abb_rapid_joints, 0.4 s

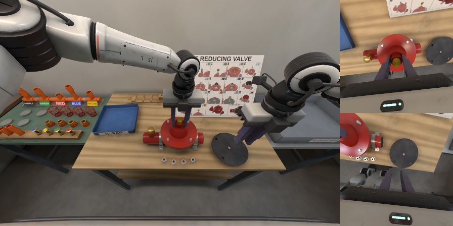R joints 106 66 -100 129 -82 90 -118, 346 -261 197, 0 0 -100, 0 -100 0, 29. L joints 110 0 -115 82 -65 70 -108, 448 -41 166, 0 0 -100, 0 -100 0, 41. Torso joints 397. Base. Head 0 48. Camera 149 0 564, 67 0 -74, 0 -100 0
T_ROB_R: MoveAbsJ [105.6,66.2,-100.0,129.0,-82.4,89.5,-117.8], vmax, fine, tool0;
T_ROB_R: g_MoveTo 29.1;
T_ROB_L: MoveAbsJ [110.4,0.1,-115.4,81.7,-64.7,69.8,-107.6], vmax, fine, tool0;
T_ROB_L: g_MoveTo 40.6;
Set_torso [396.5];
Set_base [0.0,0.0,0.0];
Set_head [0.0,48.0];

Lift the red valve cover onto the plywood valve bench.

T_ROB_R: MoveAbsJ [105.7,66.2,-100.0,129.1,-82.3,89.6,-117.6], vmax, fine, tool0;
T_ROB_R: g_MoveTo 56.1;
T_ROB_L: MoveAbsJ [110.7,0.5,-115.2,82.1,-64.6,69.9,-107.6], vmax, fine, tool0;
T_ROB_L: g_MoveTo 27.7;
